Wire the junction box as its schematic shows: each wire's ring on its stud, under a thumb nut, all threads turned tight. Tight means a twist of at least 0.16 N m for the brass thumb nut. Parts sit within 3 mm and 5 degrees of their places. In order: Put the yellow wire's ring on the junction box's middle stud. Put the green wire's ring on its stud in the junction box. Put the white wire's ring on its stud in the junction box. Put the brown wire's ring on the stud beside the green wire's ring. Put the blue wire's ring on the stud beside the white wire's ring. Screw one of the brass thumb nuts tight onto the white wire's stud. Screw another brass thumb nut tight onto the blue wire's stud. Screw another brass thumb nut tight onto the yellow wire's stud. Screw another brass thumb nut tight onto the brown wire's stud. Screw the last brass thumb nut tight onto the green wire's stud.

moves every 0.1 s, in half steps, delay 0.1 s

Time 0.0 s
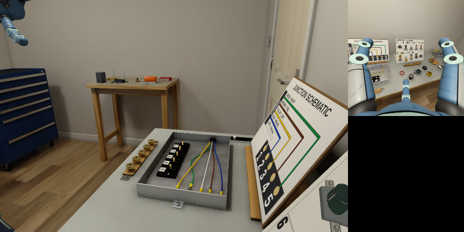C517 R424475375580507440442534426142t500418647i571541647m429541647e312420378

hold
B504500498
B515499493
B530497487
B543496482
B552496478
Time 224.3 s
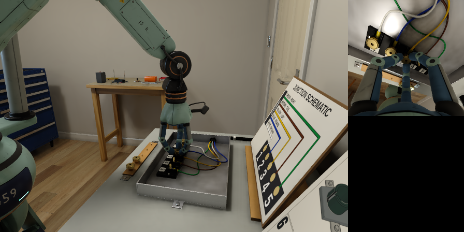C517 R500575402500600500463500407016t500484647i514508647m486509647e439452388

R497498501500604500500
R497500501500566500500
Ri484495493m512489493
hold
hold
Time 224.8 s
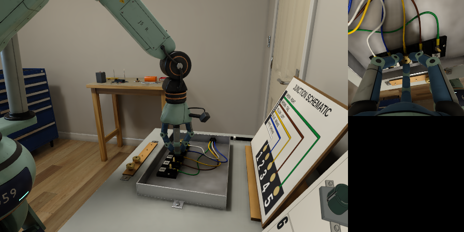C517 R500575402500600499411500454016t500484647i514508647m486509646e439452388

Rt500506498i492497497m506495497
Rt500501500i500499500m501500500
Rt500498500i502501500m498501500
Rt500496499i503502499m497502499
hold
Rm499501500
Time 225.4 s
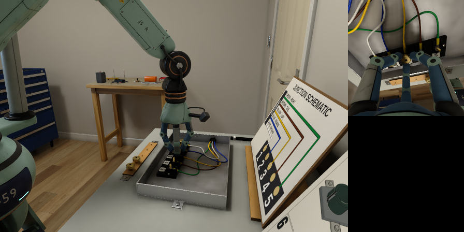C517 R500575402500600499411499453022t500481647i517509648m484510647e439452388

hold
hold
R500496500500476500500m500499500
R500492500500432500500t500501500
R500490500500400500500
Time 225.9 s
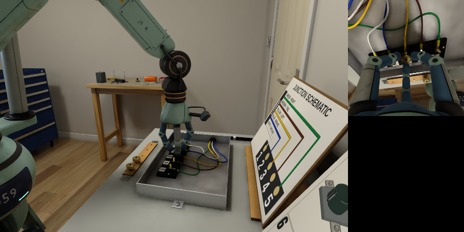C517 R500574402500600499419499442025t500479647i518510647m483510647e439451388

R500494500500390500500i499500500
R500500500500388500500
R500502500500388500500
R500500500500388500500
R500500500500388500500
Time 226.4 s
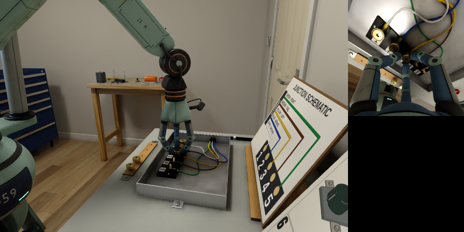C517 R500573402500600500508500400024t500480647i517510647m483510647e438451388

R501500498500390500500
R501500498500390500500
R500500500498390499500
R500500500498388499500
R500500500500388500500
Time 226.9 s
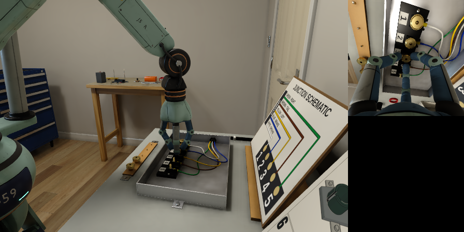C517 R500573402500600500585500447024t500480647i517510647m483510647e438451388

R500500500499390502500
R500500500500388500500
R500500500500388500500
R500500500498390499500
R500500500498390499500
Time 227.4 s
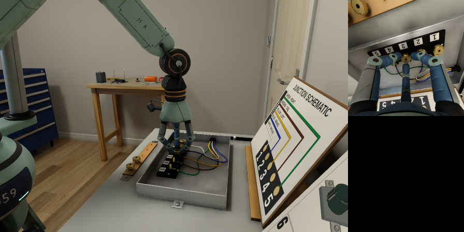C517 R500573402500600500589500546024t500480647i517510647m483510647e438451387

R500500500500390500500
R500500500500388500500
R500500500498388499500
R500500500498388499500
R500500500499388502500
